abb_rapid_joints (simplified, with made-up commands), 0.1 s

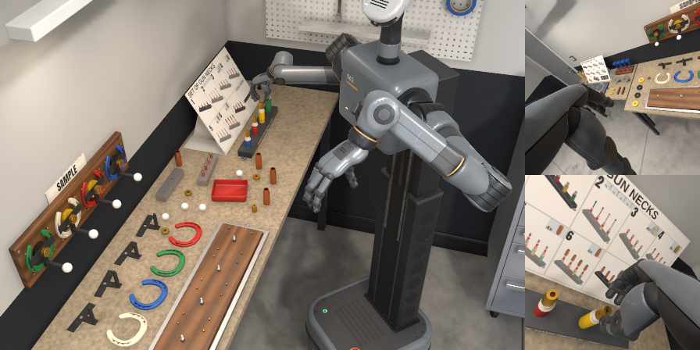R joints -47 23 40 112 28 -54 29, 146 -684 1008, -2 -2 -100, 50 -87 1, 27, tips 17 25 123, 26 69 124, 6 68 125, -13 40 66. L joints 14 85 27 123 86 -96 34, 472 380 1430, 0 0 -100, -100 0 0, 96, tips 17 13 122, 29 -106 123, 6 -107 125, -18 -107 121. Torso joints 857. Base. Camera 1051 1259 2318, -33 -71 -63, -90 44 -3
T_ROB_R: MoveAbsJ [-47.4,23.0,40.1,112.1,27.6,-53.8,29.4], v10, fine, tool0;
T_ROB_R: g_MoveTo 27.1;
T_ROB_R: Set_thumb [16.8,24.9,123.4];
T_ROB_R: Set_index [25.5,68.7,124.4];
T_ROB_R: Set_middle [5.6,68.3,124.5];
T_ROB_R: Set_ring [-13.1,40.5,66.2];
T_ROB_L: MoveAbsJ [13.7,84.6,27.2,122.8,85.8,-96.5,33.7], v10, fine, tool0;
T_ROB_L: g_MoveTo 96.0;
T_ROB_L: Set_thumb [16.9,12.7,121.9];
T_ROB_L: Set_index [29.1,-106.0,123.5];
T_ROB_L: Set_middle [5.6,-106.9,124.6];
T_ROB_L: Set_ring [-18.0,-107.0,121.0];
Set_torso [856.9];
Set_base [0.0,0.0,0.0];

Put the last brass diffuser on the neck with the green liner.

T_ROB_R: MoveAbsJ [-51.3,24.2,39.5,116.3,33.6,-51.8,23.1], v200, fine, tool0;
T_ROB_R: g_MoveTo 27.8;
T_ROB_R: Set_thumb [16.9,24.4,123.4];
T_ROB_R: Set_index [25.4,69.0,124.4];
T_ROB_R: Set_middle [5.6,68.4,124.5];
T_ROB_R: Set_ring [-13.3,40.5,66.7];
T_ROB_L: MoveAbsJ [13.7,84.6,27.2,122.8,85.8,-96.4,33.6], v10, fine, tool0;
Set_base [0.1,0.0,0.0];
